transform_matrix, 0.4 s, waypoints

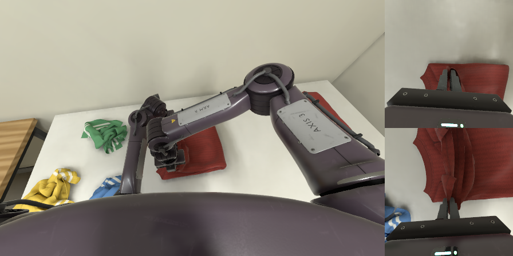R 319 86 896, 6 0 -100, 17 -98 1, 4. L 524 125 898, 21 -9 -97, 15 -98 12, 7. Base. Head 0 58. Camera 125 1 1522, 53 0 -85, 0 -100 0
right matrix: 0.983 0.175 0.057 0.319 0.175 -0.985 0.002 0.086 0.057 0.008 -0.998 0.896; gripper: 0.004
left matrix: 0.966 0.149 0.213 0.524 0.170 -0.982 -0.086 0.125 0.196 0.119 -0.973 0.898; gripper: 0.007
base: 0.000 0.000 0.000
head: 0.000 1.012

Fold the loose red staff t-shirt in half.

right matrix: 0.985 0.167 0.030 0.314 0.168 -0.985 -0.035 0.117 0.024 0.039 -0.999 0.861; gripper: 0.000
left matrix: 0.973 0.137 0.187 0.515 0.167 -0.974 -0.154 0.156 0.161 0.181 -0.970 0.863; gripper: 0.006
base: 0.000 0.000 0.001
head: -0.001 1.012
